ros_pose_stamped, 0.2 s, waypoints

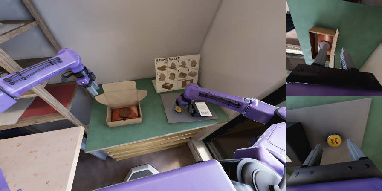R 475 -370 65, 14 -1 -99, 4 100 -1, 72. L 585 189 246, -1 -17 -99, 100 -4 0, 40. Base. Head -11 49. Camera 126 -16 665, 65 -13 -75, -20 -98 0
right_pose: {position: {x: 0.4752, y: -0.3702, z: 0.0648}, orientation: {x: 0.021, y: 0.997, z: -0.005, w: 0.070}}
right_gripper: {position: 0.0720}
left_pose: {position: {x: 0.5853, y: 0.1891, z: 0.2458}, orientation: {x: 0.719, y: 0.690, z: -0.063, w: 0.059}}
left_gripper: {position: 0.0401}
base: {forward: 0.0000, left: 0.0000, turn_left: 0.000}
head: {pan: -0.199, tilt: 0.850}

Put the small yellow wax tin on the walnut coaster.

right_pose: {position: {x: 0.4804, y: -0.3703, z: 0.0306}, orientation: {x: 0.021, y: 0.997, z: -0.004, w: 0.071}}
left_pose: {position: {x: 0.5860, y: 0.1892, z: 0.2453}, orientation: {x: 0.719, y: 0.690, z: -0.063, w: 0.059}}
